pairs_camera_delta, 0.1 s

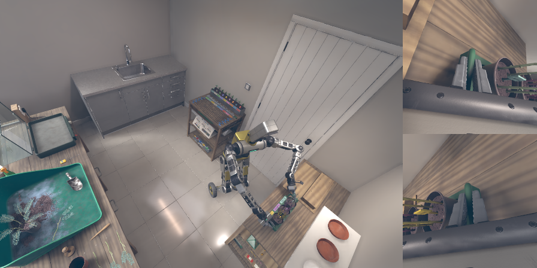R 580 751 1365, 67 71 21, -72 69 -6, 11. L 870 596 1553, 17 98 -11, -61 2 -80, 11. Base. Camera 1475, 11 -68 -73

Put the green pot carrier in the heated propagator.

R: position x=-14 y=-24 z=-14 rotation rx=-0.4 ry=+1.7 rz=+1.1 grip=-11 | L: position x=-4 y=-16 z=-20 rotation rx=-0.4 ry=+1.7 rz=+1.1 grip=-11 | base forward=+0 left=+0 turn_left=+0.0
